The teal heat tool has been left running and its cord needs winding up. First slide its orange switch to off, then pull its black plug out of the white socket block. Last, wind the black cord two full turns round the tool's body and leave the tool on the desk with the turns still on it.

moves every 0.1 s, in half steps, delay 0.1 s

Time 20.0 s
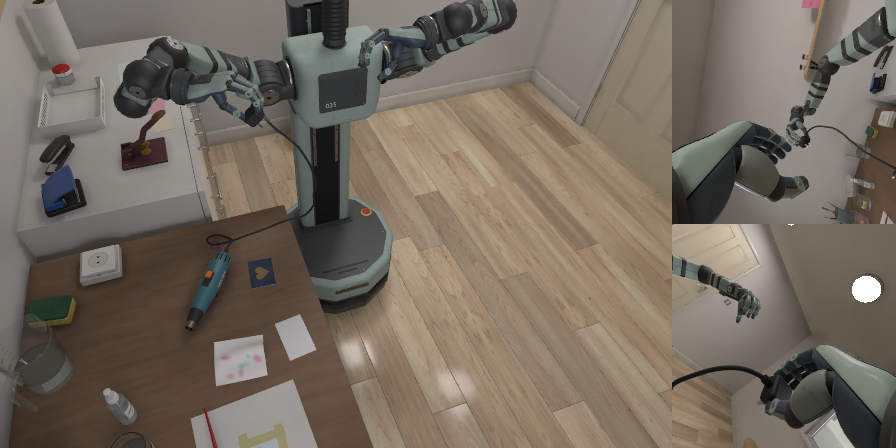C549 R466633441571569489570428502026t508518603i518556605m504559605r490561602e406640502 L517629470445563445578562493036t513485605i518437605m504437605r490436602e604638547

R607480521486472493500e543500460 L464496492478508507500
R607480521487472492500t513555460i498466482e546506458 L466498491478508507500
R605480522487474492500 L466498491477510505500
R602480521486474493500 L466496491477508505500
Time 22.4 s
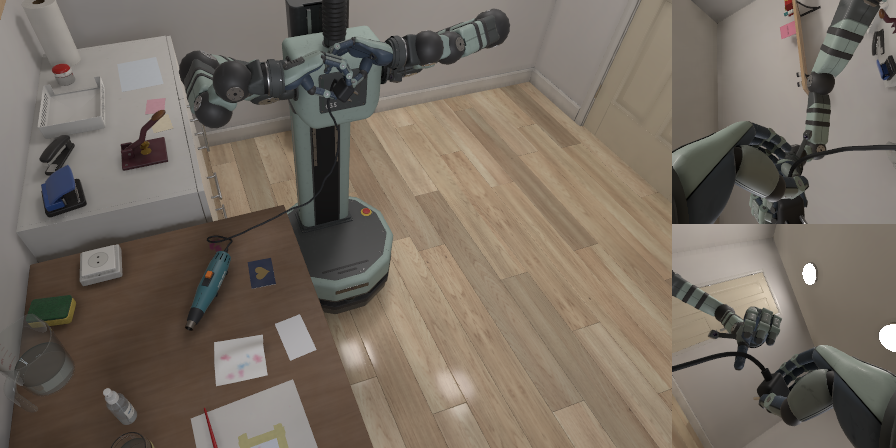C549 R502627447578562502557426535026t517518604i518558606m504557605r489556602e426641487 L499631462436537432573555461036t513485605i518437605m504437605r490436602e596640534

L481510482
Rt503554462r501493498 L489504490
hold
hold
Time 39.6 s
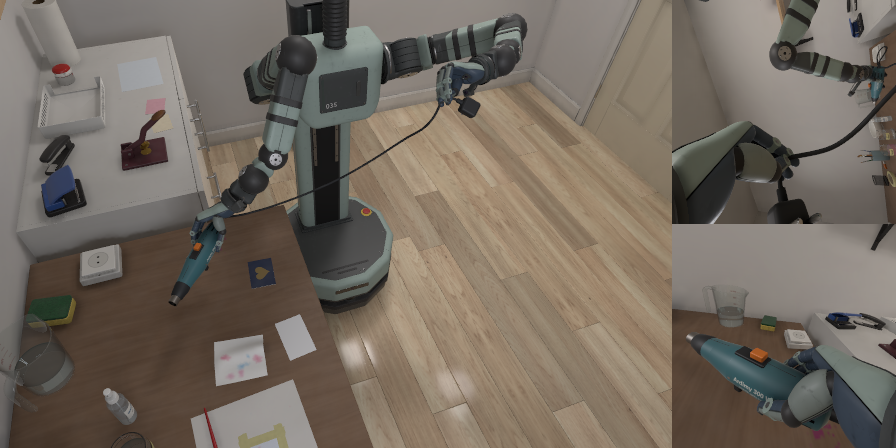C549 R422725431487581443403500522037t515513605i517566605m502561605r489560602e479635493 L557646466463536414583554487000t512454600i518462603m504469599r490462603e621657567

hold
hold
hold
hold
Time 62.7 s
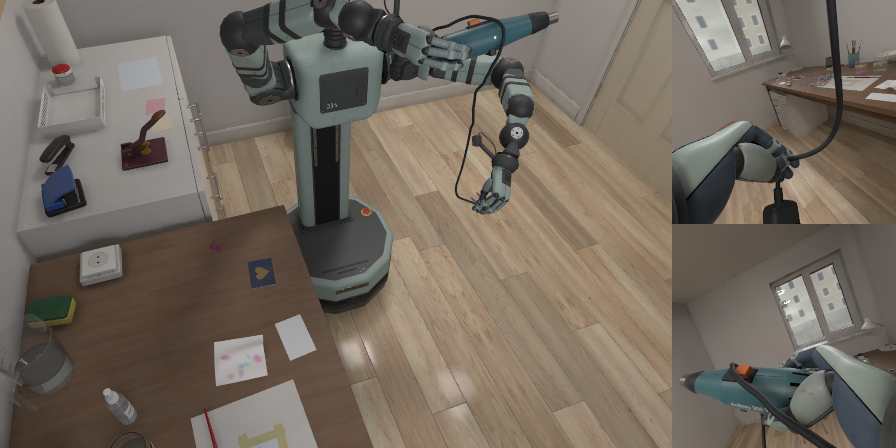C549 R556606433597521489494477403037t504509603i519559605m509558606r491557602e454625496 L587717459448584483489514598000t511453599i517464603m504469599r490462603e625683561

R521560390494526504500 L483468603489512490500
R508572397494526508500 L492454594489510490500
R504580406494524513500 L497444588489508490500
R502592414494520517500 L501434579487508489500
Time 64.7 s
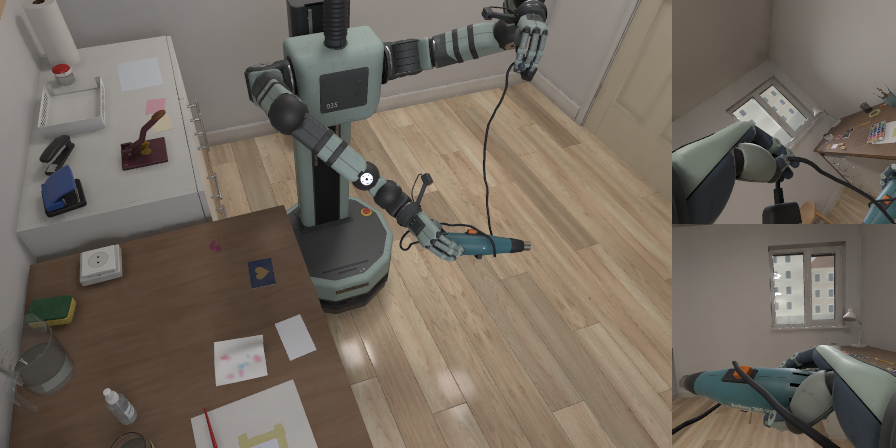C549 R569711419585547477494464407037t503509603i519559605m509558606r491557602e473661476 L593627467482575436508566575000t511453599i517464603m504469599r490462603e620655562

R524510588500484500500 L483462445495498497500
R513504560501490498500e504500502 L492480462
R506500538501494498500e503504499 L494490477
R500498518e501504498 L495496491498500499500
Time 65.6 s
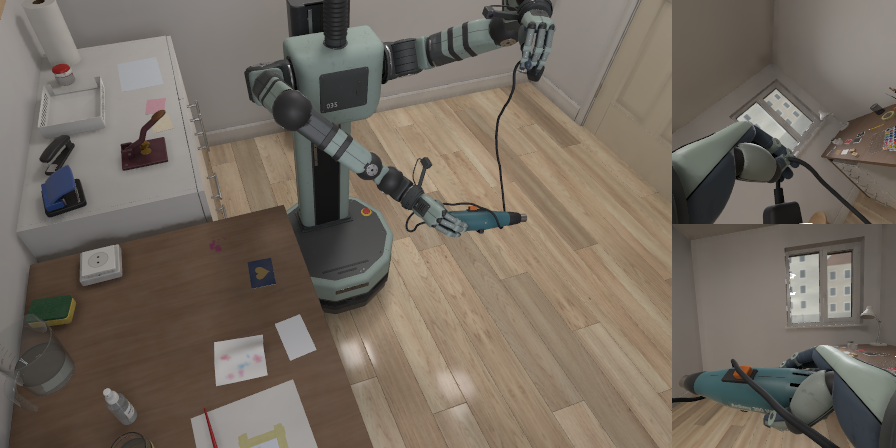C549 R574714437587547485503464407037t503509603i519559605m509558606r491557602e475659477 L591620456484573433509568573000t511453599i517464603m504469599r490462603e613647552

R497496501 L495496502
R498496499 L493496501
hold
hold
R496498503500498500500
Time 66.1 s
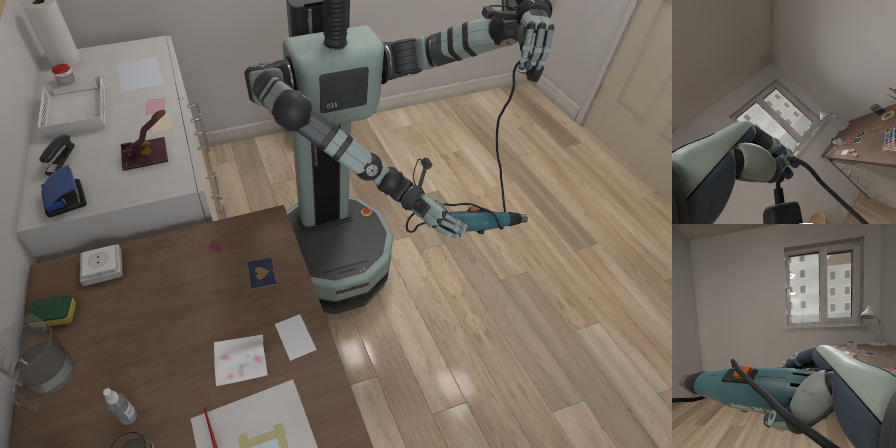C549 R574713436587547485503464407037t503509603i519559605m509558606r491557602e475659477 L590620455484573433509568573000t511453599i517464603m504469599r490462603e613647552

hold
R500494500501502498500 L495496506498500499500
R504492496503504495500 L490492515496500496500
R510492485507508490500 L480490526495498488500
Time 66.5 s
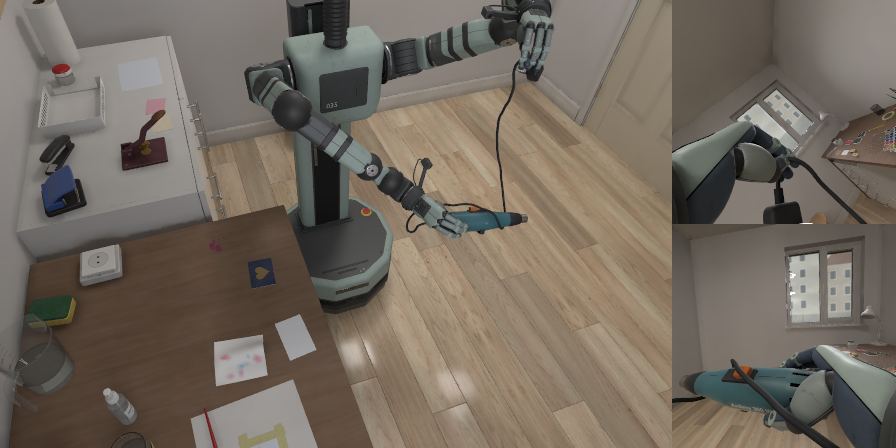C549 R575713436587547485503465407037t503509603i519559605m509558606r491557602e476659477 L590619456485572433509569572000t511453599i517464603m504469599r490462603e613647552

R511492468512512486500 L469490531492498480500e505504509
R509488446517518479500 L453494537488500474500e506508510
R504488424523524476500 L439500543486500471500
R496482409527528477500 L433510554484502470500
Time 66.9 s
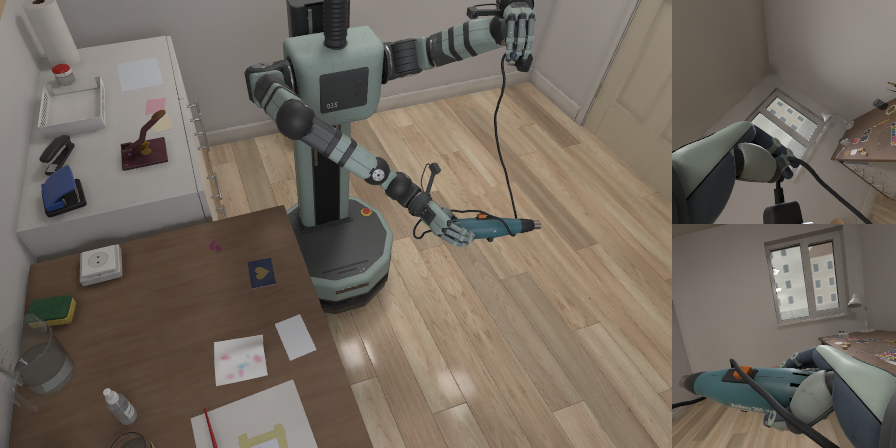C549 R578712427590538480490474404037t503509603i519559605m509558606r491557602e477665476 L583618462496569428519572567000t511453599i517464603m504469599r490462603e614648555

R486472402530528479500 L432520565482504469500
R475460401535526484500 L438530572485506472500
R463452404538522485500 L442536576486508475500
R460456422537516489500 L445528567488508479500e513516524
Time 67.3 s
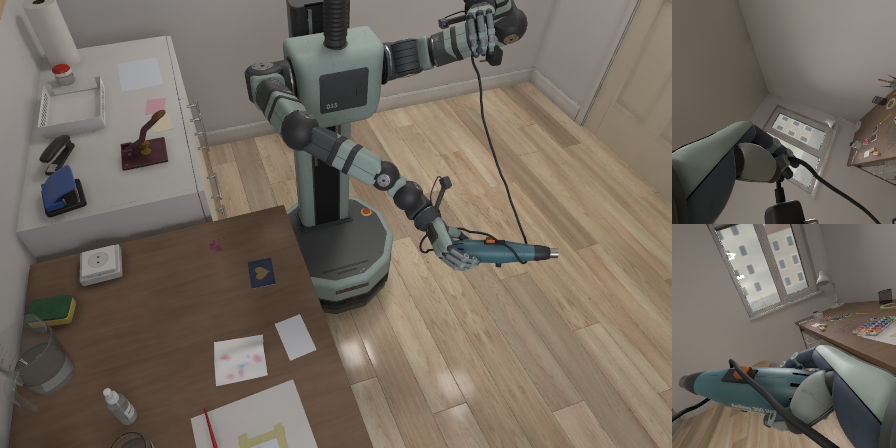C549 R575706406590532471469500405037t503509603i519559605m509558606r491557602e479672475 L571623475508559420536574557000t511453599i518464603m504469599r490462603e618650562

R467468448531508491500 L443508548491508482500
R494496490516498495500 L446482509495508488500
R525532535496490503500 L453456464496506494500
R549554569484484505500 L462444432498504499500
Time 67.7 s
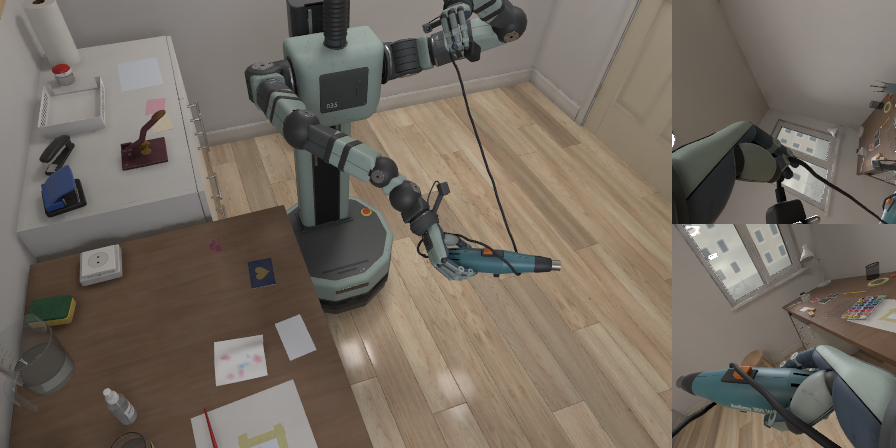C549 R571702398591531475468518407037t502509603i519559605m509558606r491558602e480672476 L561624481510552415547573550000t511453599i518463603m504469599r490462603e618651564

R553556586479480505500 L472444417499500502500
R545546598478478505500 L482450413500500504500
R537532610476476504500 L490454408501500507500
R526518611474474503500 L499460406502500510500e461490439
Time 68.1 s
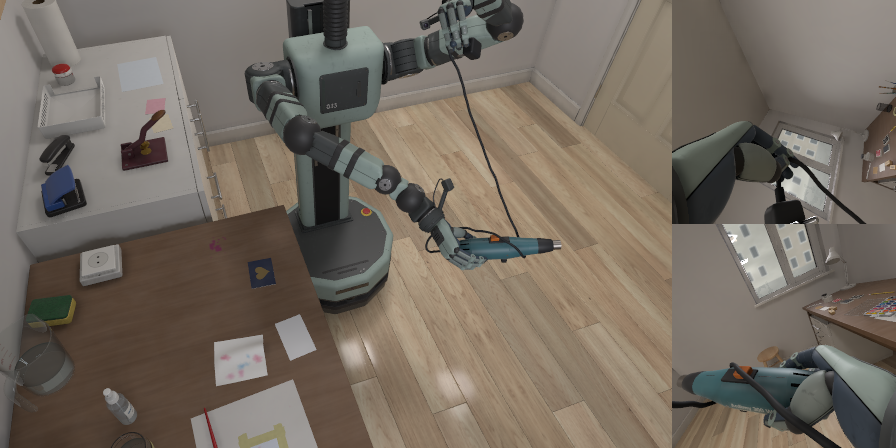C549 R583713419594531486484502401037t502509603i519559605m509558606r491558602e480675475 L556613461507553416545574550000t511453599i518464603m504469599r490462603e608642549

R515510614475472501500 L511468405503498513500e461494439
R504506605479476501500 L519478411502498510500e465498449
R497502592482480500500 L521488426502498510500
R495498569487484498500 L518494446
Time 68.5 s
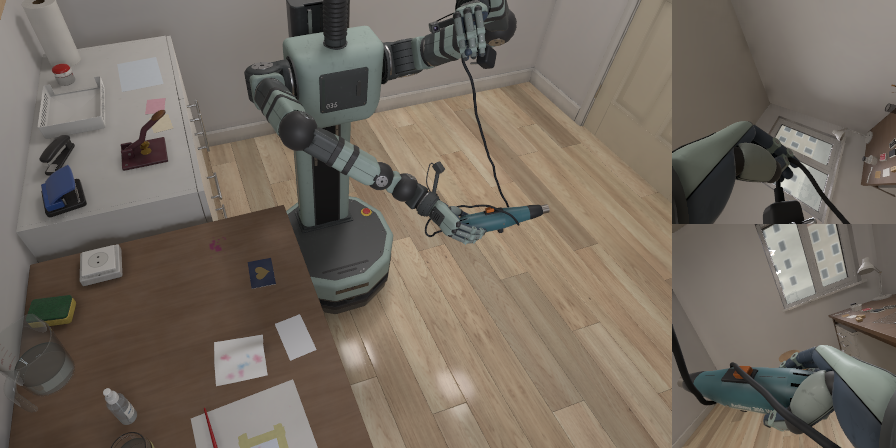C549 R585715438595531496500489401037t503509603i519559605m509558606r491557602e478671475 L559609444504555417540575552000t511453599i518464603m504469599r490462603e602641541

R493496546492488498500 L511496468500500504500
R494498526496494500500 L503498484
L500498496
L497498501
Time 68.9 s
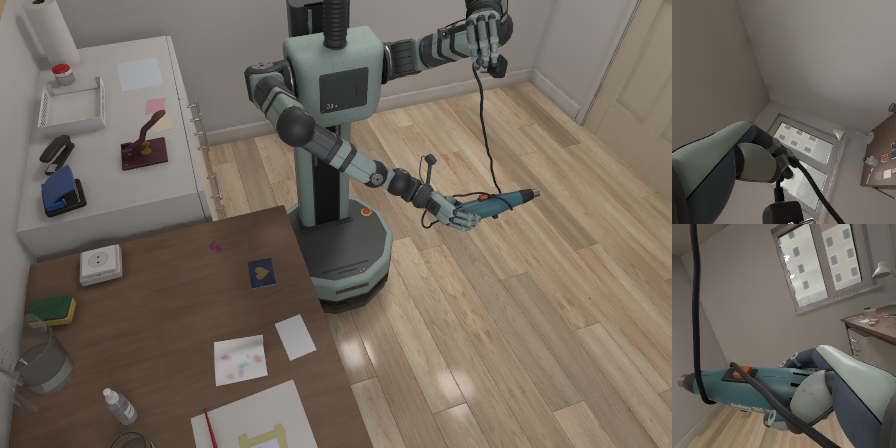C549 R584715446595530502507484402037t503509603i519559605m509558606r491557602e477669475 L562608437503556417538576553000t511453599i518464603m504469599r490462603e599641537

hold
hold
R495496515497496501500 L503498499
R490494533497492501500 L512502490501500503500i496528478
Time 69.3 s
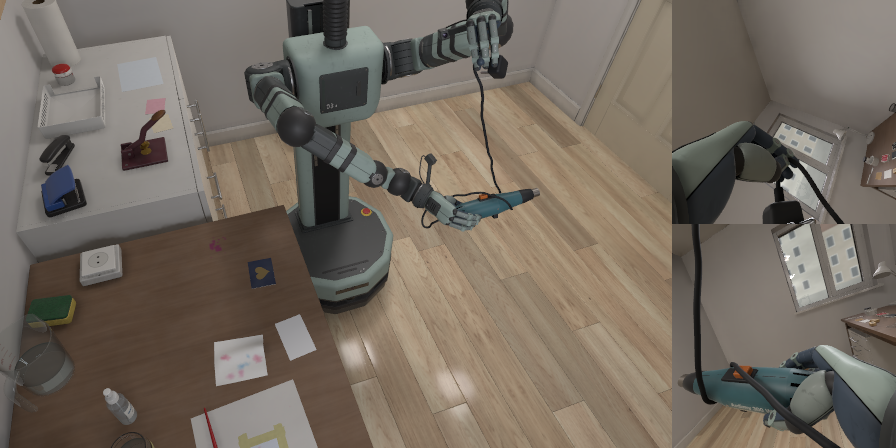C549 R584715446595530502507484402037t503509603i519559605m509558606r491557602e477669475 L562608437503556417538576552000t511453599i518464603m504469599r490462603e599641537

R482492556496484500500e484490497 L524510469501500507500
R470492574492476498500 L534522445503500508500
R450484589491470496500 L551540425505500509500
R433474596489464495500 L565556418504500511500
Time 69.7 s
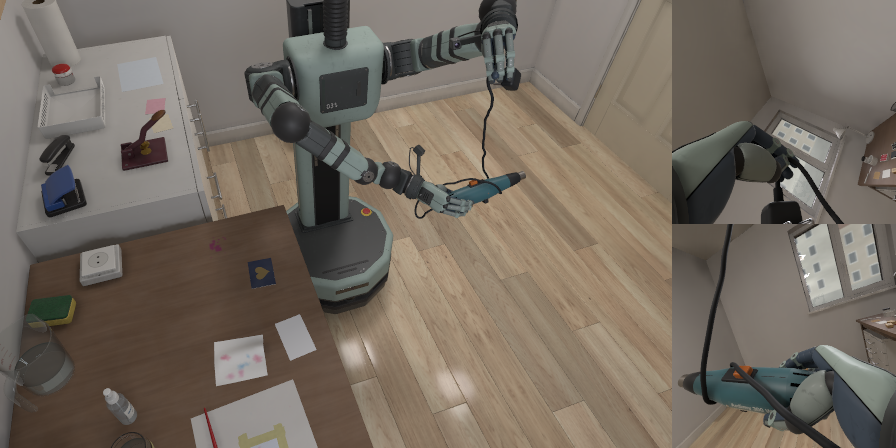C549 R578713462594529516523479405037t503509603i519559605m509558606r491557602e473664475 L570613426499558418533577554000t511453599i518464603m504469599r490462603e598644532

R421460593487464494500 L576572426504500511500
R412452584488464492500 L583584440505502512500
R407444566489464490500 L583594458506504510500
R407436548490466488500e409474500 L581602471507504508500e507552477
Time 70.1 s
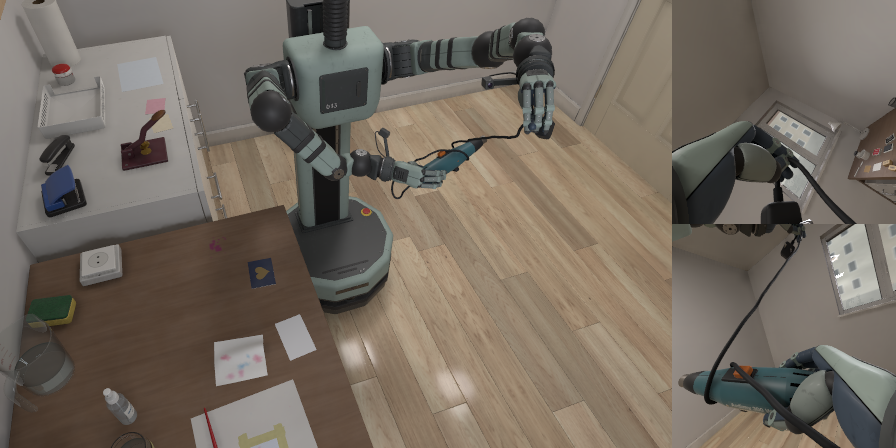C549 R563705478590528534542471414037t503509603i519559605m509558606r491557602e464657474 L585628413494560420528578557000t511453599i517464603m504469599r490462603e597650527

R410426529492470485500 L577610484507504508500e517558484
R416418512497472483500 L568614493506504510500e521562490
R428406498501478485500 L561622499505504507500
R445394489503486486500 L548626501504502506500
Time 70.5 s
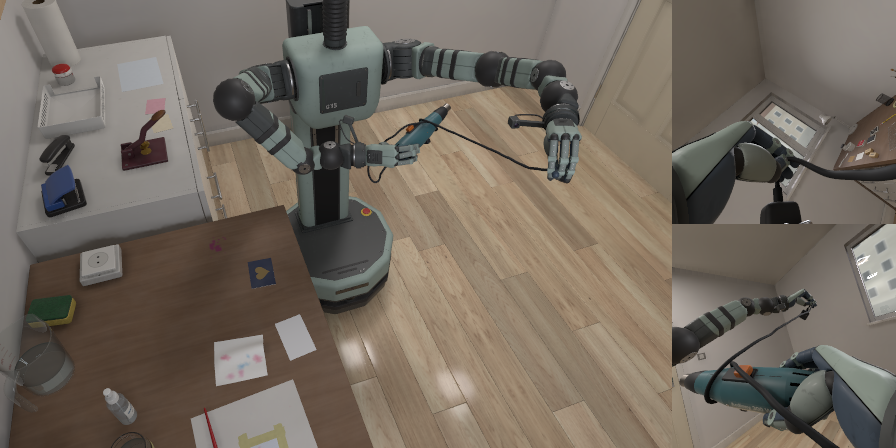C549 R544687482583519552555463425037t503509603i519559605m509558606r491557602e440649478 L602655409487564424525576560000t511453599i517464603m504469599r490462603e603665525

R469380481503498484500 L531626504504500506500
R490372471505508485500 L516624508507498508500
R502370459507514486500 L502618519508500506500
R508372448510518485500 L490614533510502507500e528572529
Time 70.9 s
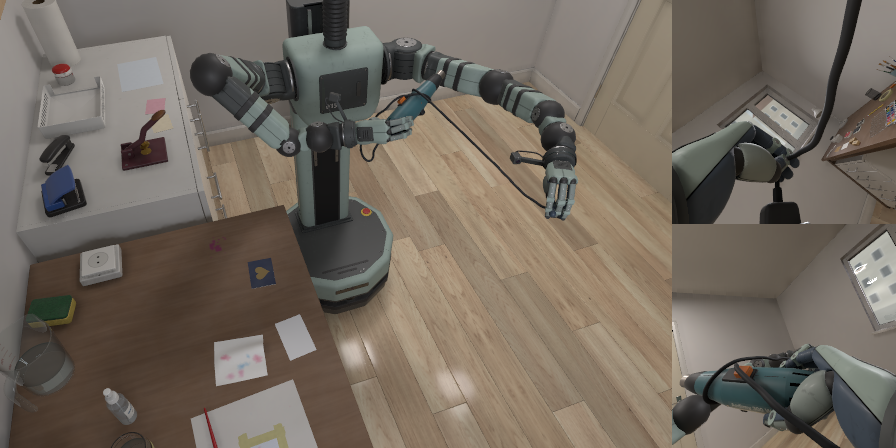C549 R540665477586510550550460423037t503509603i519559605m509558606r491557602e432641485 L607678410484566426521575563000t511453599i517464603m504469599r490462603e608676528

R514380431510522485500 L481602548509502509500e532572545
R521390417509524487500 L471594559510502507500i496528478
R528406407508526488500 L465580567509502504500
R533416401507530490500 L459568574508502502500
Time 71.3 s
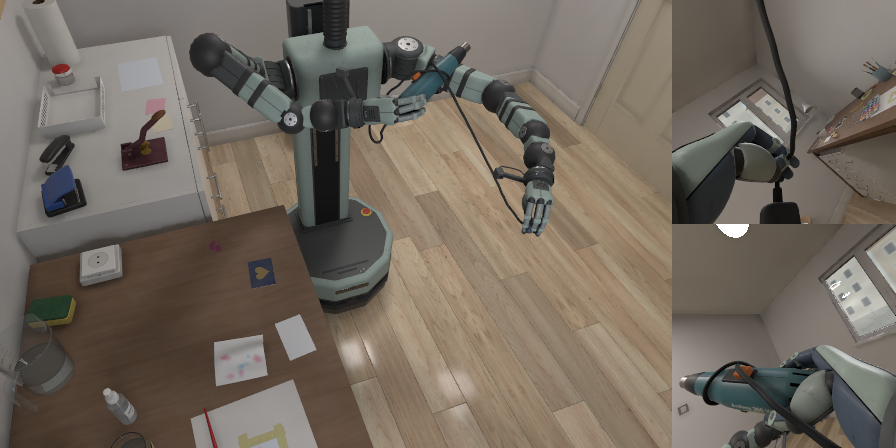C549 R544642461593501537534462414037t502509603i519559605m509558606r491557602e432633491 L603699420480569431518572567000t511453599i517464603m504469599r490462603e615690538

R532438409505530494500 L462548568508500502500
R526454419504526496500 L465532561509498500500
R518472442504520497500 L473518545
R508482461502514496500 L481510531504500497500
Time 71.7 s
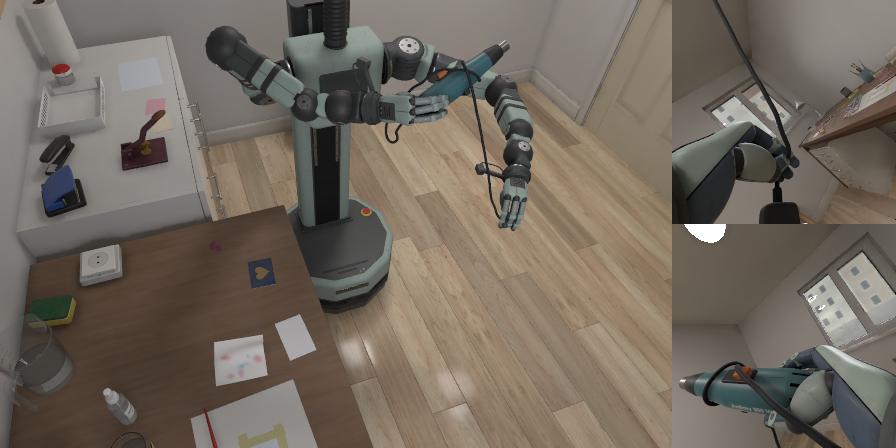C549 R551632441598499518517465408037t502509603i519559605m509558606r491557602e443629492 L596708434480573434517569571000t511453599i518464603m504469599r490462603e621695553

R503488481 L488504516
hold
hold
L496502503
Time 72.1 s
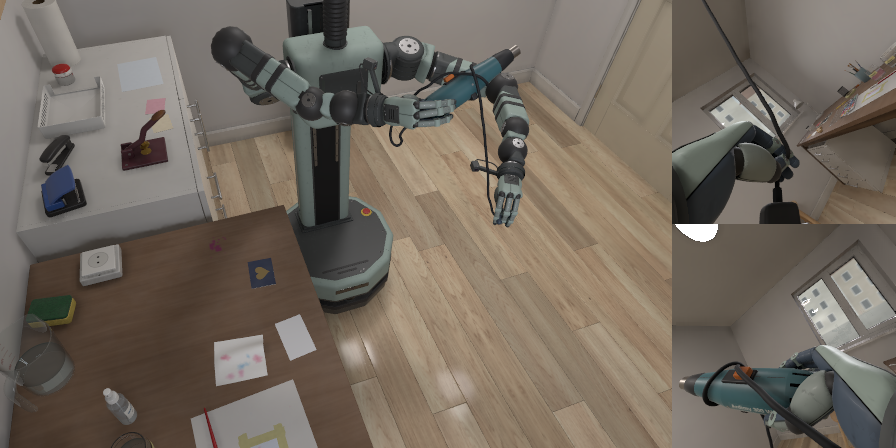C549 R552631438599498515514465407037t502509603i519559605m509558606r491557602e444629492 L595709435480573435518568571000t511453599i518464603m504469599r490462603e622694554

hold
R497494501501502498500
R503494495500504500500 L494498513
R510494485500506500500 L491494527501498498500
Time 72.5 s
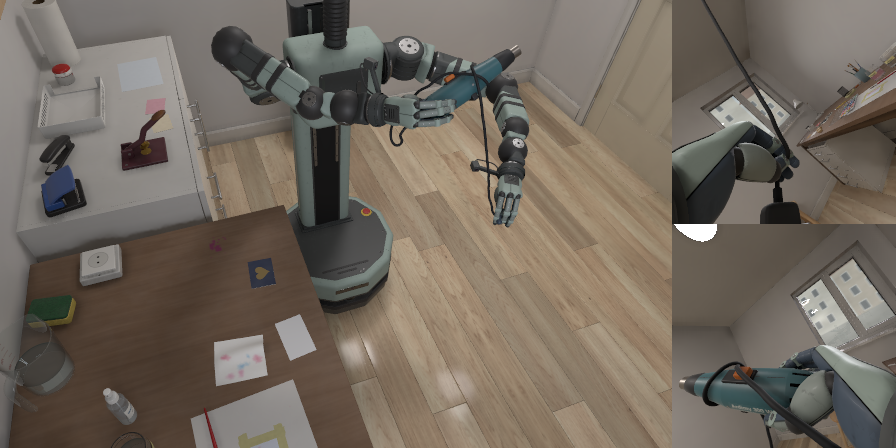C549 R552631438599499514513465407037t502509603i519559605m509558606r491557602e445629492 L595709436480573435518568571000t511453599i518464603m504469599r490462603e622694555

R514496458501514498500 L486494542502498496500
R517502428504522497500 L480494555503498495500e510496538
R518516400506530496500 L476484571505496494500e512492553
R517530384508538497500 L475468583505496494500
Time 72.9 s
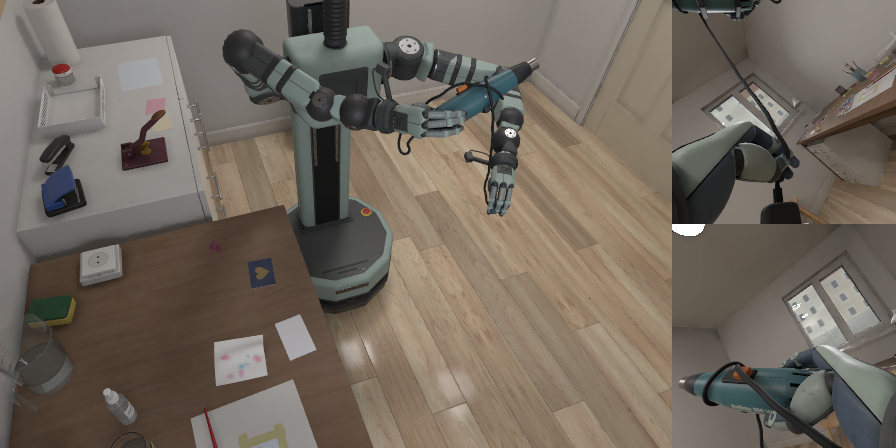C549 R557632423600499500499467406037t502509603i519559605m509558606r491557602e454632488 L592707447484575436518566573000t511453599i518464603m504469599r490462603e625693564

R512550385509540500500 L478448585504494493500
R506568392508540502500 L484430581500494491500
R499586406507538504500 L490416571498494490500
R498602419509536504500 L493406559498494490500i496529478
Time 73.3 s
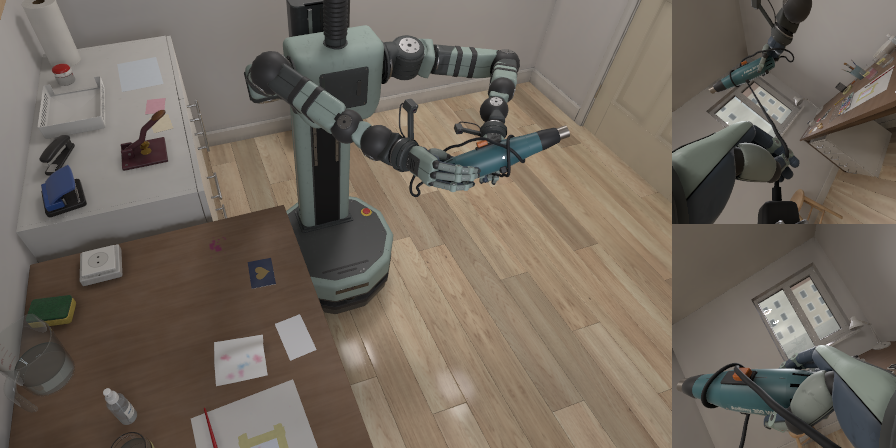C549 R560645403597503478479472406037t501508603i519558605m509557606r491557602e465639484 L590695461490576436518565574000t511452598i518463603m504469599r490462603e626687574

R497614438509532509500 L492398543496496489500t511465463
R501624458510526512500 L489390532495498488500
R503626484509520513500 L480390519493500488500
R508632506510512516500 L471388510490500488500t511466464i495532476
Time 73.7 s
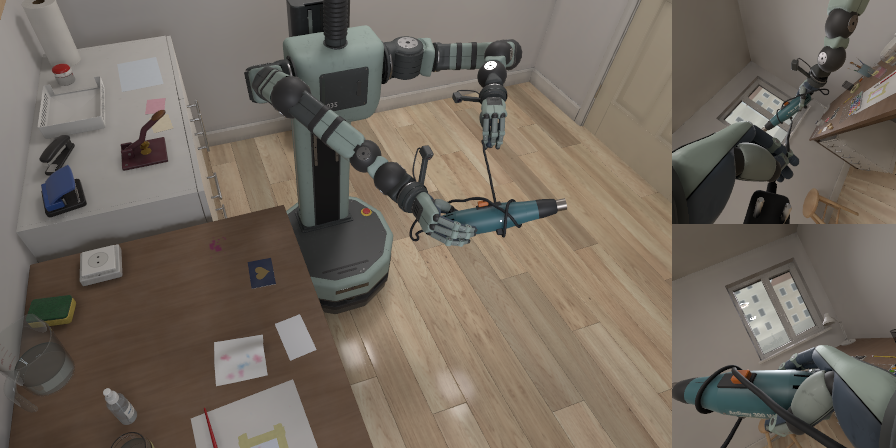C549 R562671392592513463466477409034t500507602i519555605m509554605r491555601e475652480 L589675468498575434520565574000t511451598i518461604m504469599r490462603e626679576

R516628535507502517500m496483491r499494498 L464392491490504488500e490452444
R519622556507496517500 L463396475492506489500e484446437
R524612579507490512500t516559463i498474484m496489493r500494499 L460404458495508491500e476442426
R527600596508484511500 L459414444496510494500e469448418
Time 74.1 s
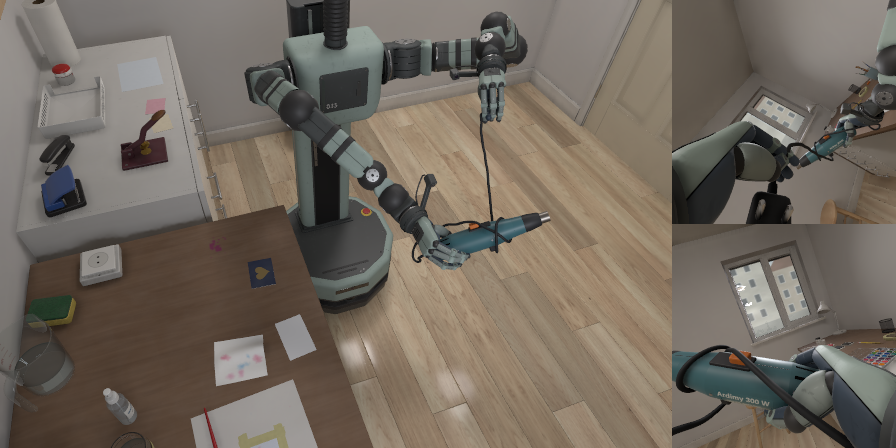C549 R566696400590524465469479407022t507515602i518551604m508547603r490550600e479660478 L583655465503572431527566570000t511451598i518461604m504469599r490462603e624670565

R527582609507480508500 L460432431496512498500
R522564618506478505500m500488493r500495499 L464446424497512501500
R517544615504478504500 L471462428499510502500
R507526599504480504500 L480478437501508503500
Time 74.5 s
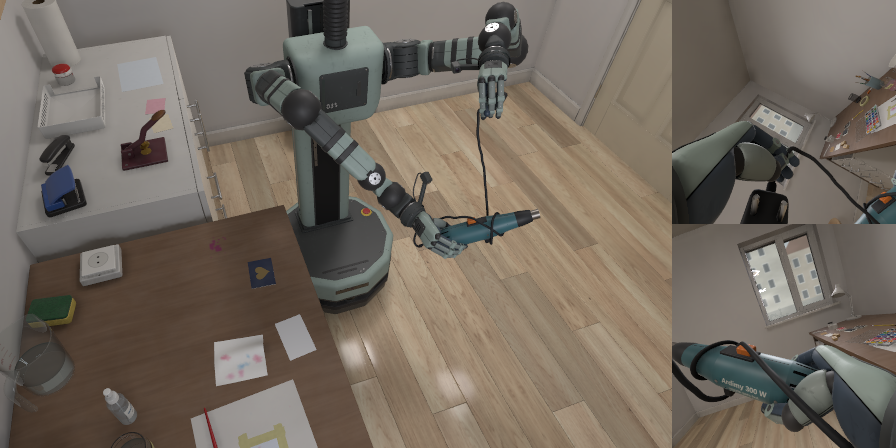C549 R572713425594529481485483403022t512516602i517553604m507547603r490548600e481659479 L576644448498572431533566568000t511451598i518462604m504469599r490462603e616660546

R501514574504484502500i499470483r501495498 L487486454500508504500
R497508547502490501500 L493492474
R497502525 L496496489
R498500513501498503500
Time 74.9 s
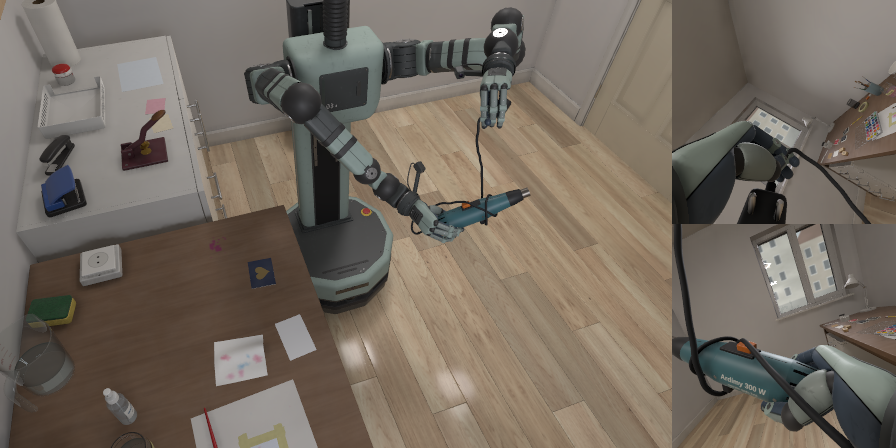C549 R572714436595529488493484402021t513516602i518553604m507547603r490546600e481656480 L574643441494573432534566567000t511451598i518463604m504469599r490462603e613659542

hold
Li496530477
hold
hold
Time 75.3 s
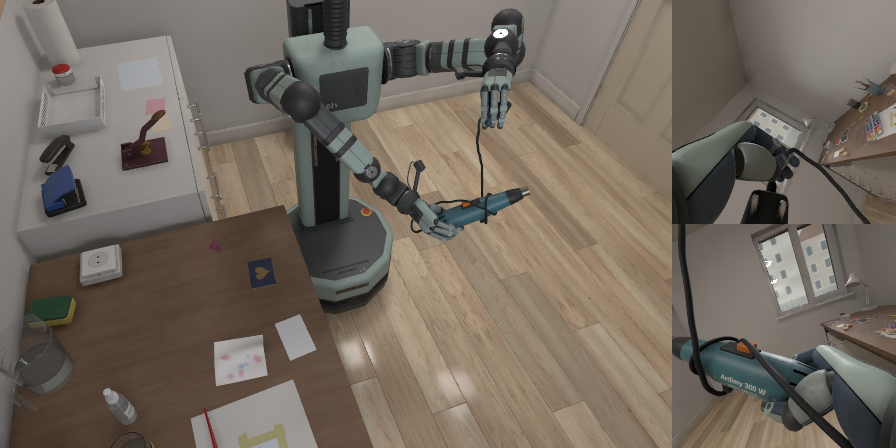C549 R573715436595530489493485401021t513516602i518553604m507547603r490546600e480656480 L574643440494572431534566567000t511451598i518463604m504469599r490462603e613659542

hold
R499494515499498502500 L495498502500502500500
R498490530498494504500 L493500496502504501500
R498486550496488507500 L488508483504508502500
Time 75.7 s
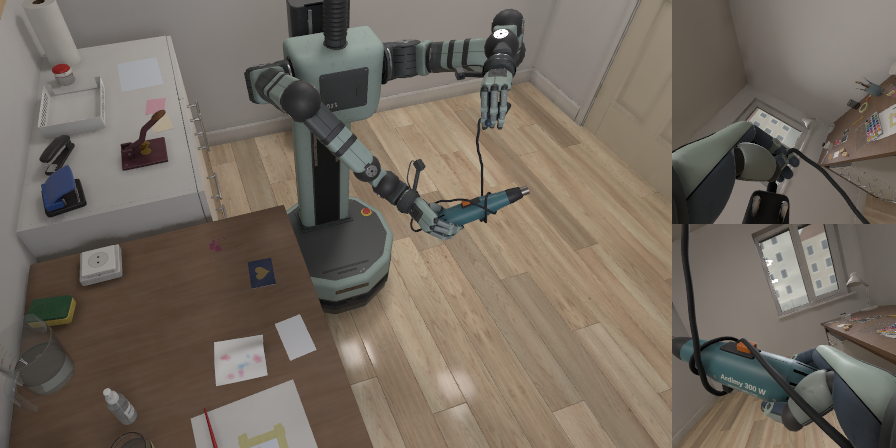C549 R573714438595531490494485401021t513516602i518553604m507547603r490546600e480655480 L574643440494572431534566567000t511451598i518463604m504469599r490462603e613659541

R493482568495482511500 L487518467505514503500
R486472587494476513500 L493538454508518502500
R473458596494470513500 L506554452510522503500e480524459
R453446595495466511500 L526574461510526503500
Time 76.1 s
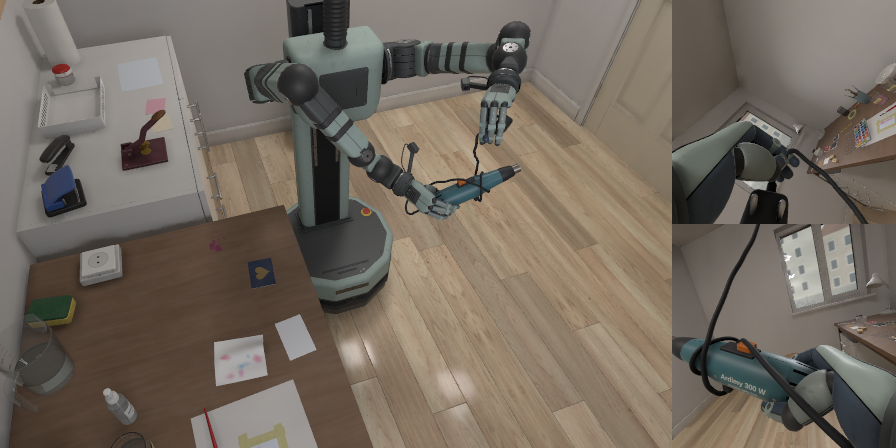C549 R571710453593538502509482402021t513516602i518554604m507547603r490546600e479647484 L573649433486576436540563566000t511451598i518463604m504469599r490462603e611660537

R433436583493466510500 L543588476511528505500
R423432562495466506500 L550598502513530504500
R422426537496468504500 L547606523513530504500
R430422506499474502500 L537614534512528504500
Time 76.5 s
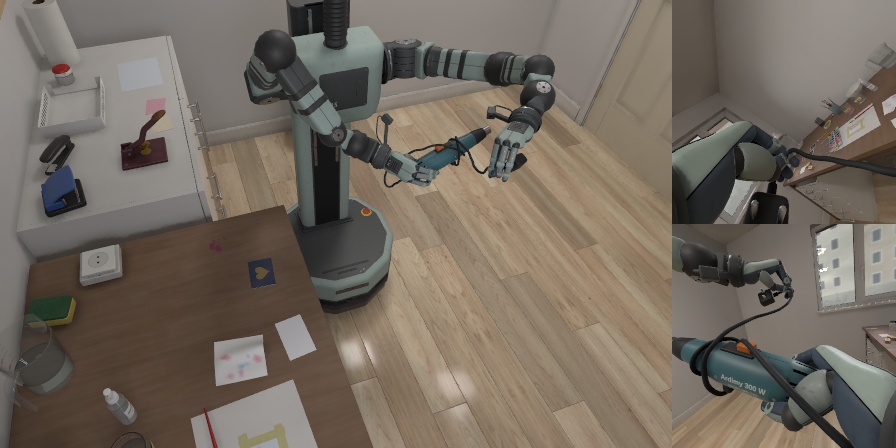C549 R557698469587544522533480408021t513516602i518554604m507547603r490546600e467631492 L582668430471580448552559561000t511451598i518463603m504469599r490462603e610666533

R447422476503482499500 L523614540508522502500
R466424443507494499500 L507612546510514498500e524558523
R481432421508502502500 L490604551511510496500
R493446419508508506500 L476580553509508495500
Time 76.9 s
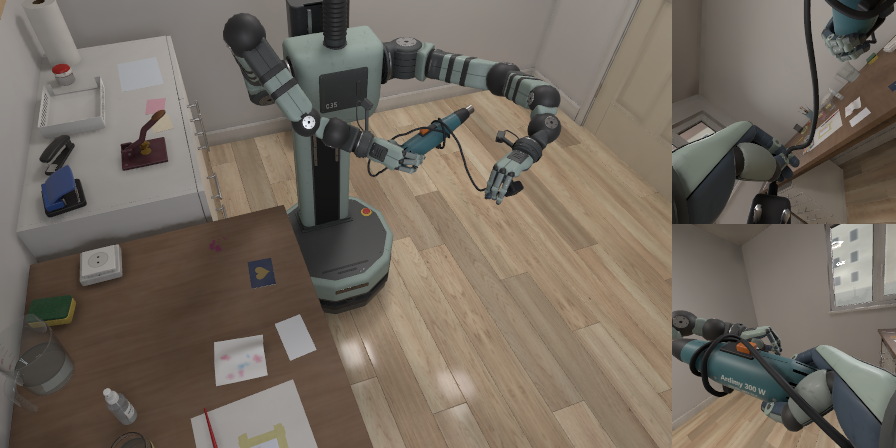C549 R548682462584544531542483411021t513516602i518554604m507547603r490546600e451624497 L586692438463583458560556558000t511451598i518463603m504469599r490462603e615676537

R502464428508508506500 L471554550507506495500
R504478451505506503500 L473526538506504496500i496529477
R502486468504504502500 L479514525
R499492484 L487506513
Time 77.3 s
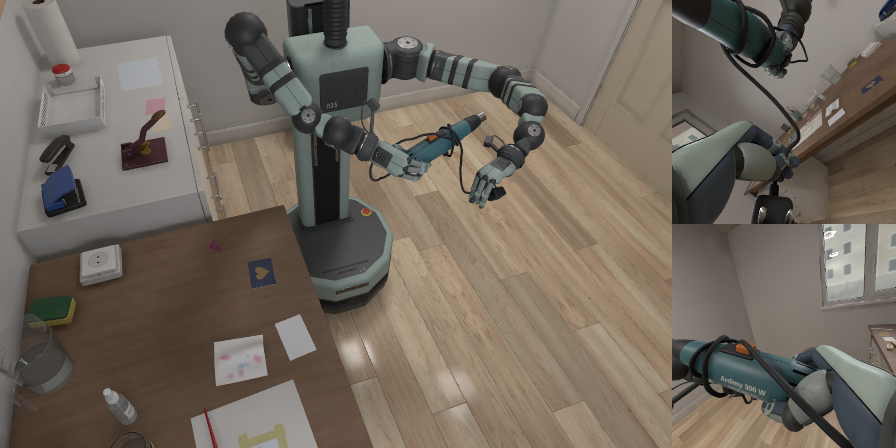C549 R548677449583547530539489409021t512516602i518554604m507547603r490546600e452624497 L581702447464586463563551558000t511451598i518463603m504469599r490462603e619683545

hold
hold
hold
Lt510470471i497524482m500502497r499497500
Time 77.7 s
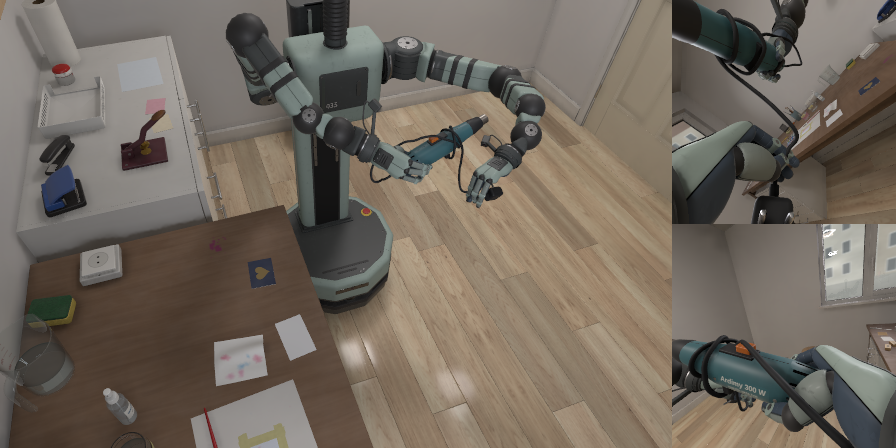C549 R549676447583548529538490408021t512516602i518553604m507547603r490546600e452624497 L580703448464586464563551558000t511451598i518463603m504469599r490462603e620684546

Lt504492493i499504496m499486504r499487501
Lt501526506i500479503m498469506r498475501
Lt501543507i501467503m498466507r500473500
Lt502551507i500464502m498464508r501482499
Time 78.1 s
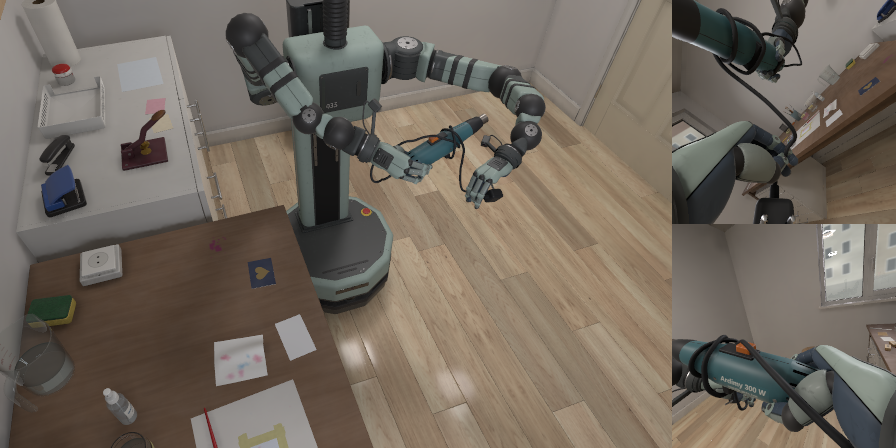C549 R549676447583548529538489408021t512516602i518553604m507547603r490546600e452624497 L580703448464586464563551558000t512451597i518458603m504464597r488446604e620684546

Lt502557504i500470502m499470509r502487499
Lt501545496i499488500m501480503r501493499
Lt500528493m501493500
R496490500500502496500 Lt499516495
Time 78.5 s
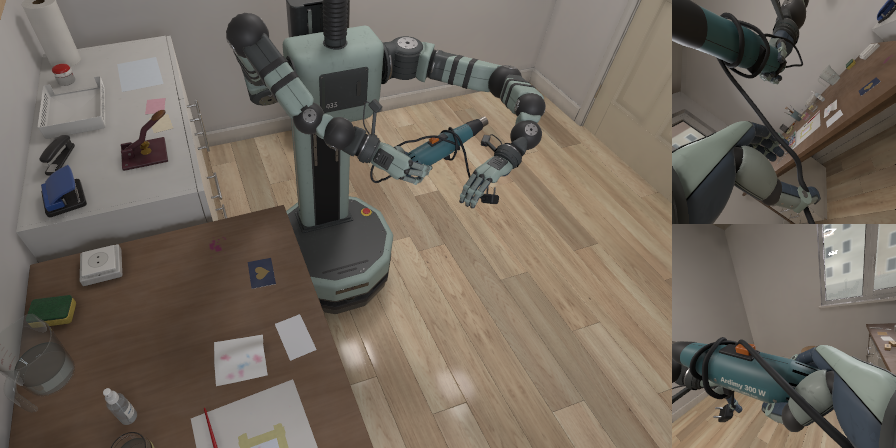C549 R549677447582549529539490408021t511516602i518554604m507547603r490546600e453624497 L580702448464586464563551558067t518508602i518428606m503429605r489428602e620683546

R496490500 Lt498506498
Lt497499499
Lt498495499
Lt498494499
